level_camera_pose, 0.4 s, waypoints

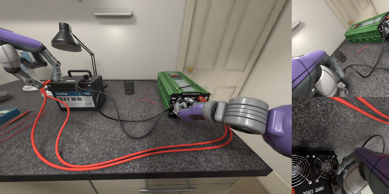R 166 233 373, -4 -1 100, -67 74 -2, 22, tips 15 28 123, 24 65 125, 5 65 125, -10 42 57. L -272 86 255, 0 98 20, -42 18 -89, 24, tips 15 -28 124, 24 -66 125, 6 -67 126, -10 -40 66. Base. Head 0 29. Camera 349, 0 48 88, 100 0 0
R541558343496499600433574498022t500500500i500500500m500500500r500500500 L432522314500598520458518411024t500500500i500500500m500500500r500500500 B500500500 E500500

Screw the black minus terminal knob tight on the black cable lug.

R541558343497500600517598501021t500502501i499498500m501499500r500498509 Lr500500499
